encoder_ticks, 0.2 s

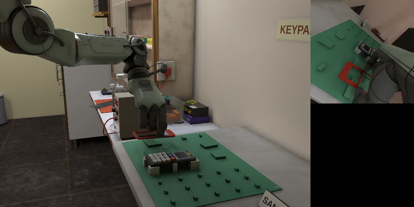R joints -46 12 73 -33 -104 118, 453 215 34, 1 -1 -100, 26 -96 1, 29, tips 21 23 131, 22 89 132, 8 53 78, -13 50 69. Torso joints 826. Base. Camera 397 -592 342, 7 96 -26, 100 -8 -1
1525,2189,2875,1673,866,3392,29,21,23,131,22,89,132,8,53,78,-13,50,69,826,0,0,2048

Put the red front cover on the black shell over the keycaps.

1569,2150,2938,1652,873,3350,25,21,26,130,22,86,131,8,53,78,-13,50,69,826,0,0,2048
